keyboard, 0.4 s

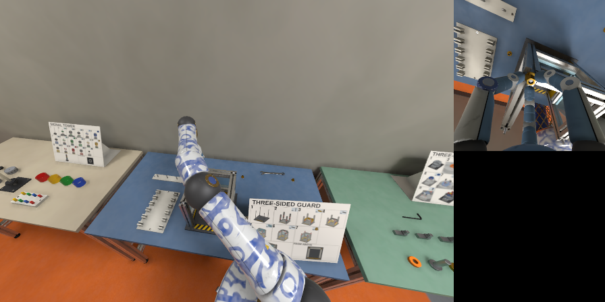R -165 592 533, 0 100 -1, 96 0 -29, 20, tips 0 -17 146, 16 9 146, -16 9 147. Base. Camera 854, 0 67 74, 100 0 0

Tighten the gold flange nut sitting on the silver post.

> d1 s2 q48 thumb 0 -1 0
